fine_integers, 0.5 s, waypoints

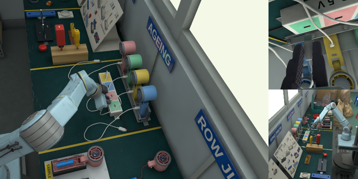R 605 175 88, 64 2 -77, 4 100 6, 15. Base. Camera 365 -483 1033, 31 56 -77, 94 -30 16
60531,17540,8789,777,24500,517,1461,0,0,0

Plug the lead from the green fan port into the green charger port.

61760,17338,7148,35,24511,208,0,2,-1,0
